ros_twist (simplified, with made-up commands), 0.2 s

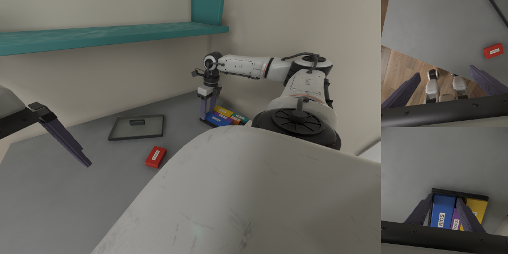R 295 -609 33, 0 0 -100, -24 -97 0, 63. L 371 -34 224, 0 0 -100, 0 -100 0, 128. Base. Head -62 43. Camera 109 -73 456, 35 -65 -68, -88 -47 0

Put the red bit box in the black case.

right_twist: {linear: {x: 0.000, y: 0.000, z: 0.000}, angular: {x: 0.00, y: 0.00, z: 0.00}}
right_gripper: {position: 0.068}
left_twist: {linear: {x: 0.000, y: 0.000, z: 0.000}, angular: {x: 0.00, y: 0.00, z: 0.00}}
left_gripper: {position: 0.128}
cmd_vel: {linear: {x: 0.000, y: 0.000}, angular: {z: 0.00}}
head: {pan: 0.00, tilt: 0.00}
